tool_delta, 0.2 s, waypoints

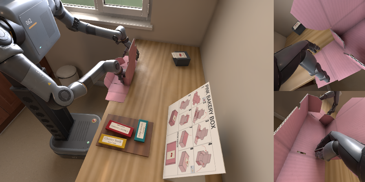R -70 736 759, 11 99 -12, 49 5 87, 0, tips 16 36 124, 24 50 123, 6 51 124, -13 51 121. L -30 716 1043, -9 100 1, -98 -9 18, 96, tips 17 13 122, 29 -106 123, 6 -105 125, -18 -107 121. Base. Camera 1605, 3 74 67, 100 -3 0

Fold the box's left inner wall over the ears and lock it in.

R501498509501500500500t502514496i500496499m500497499r500500500 L499526497512500499500t500500500i500500500m500499499r500499500 B500500500
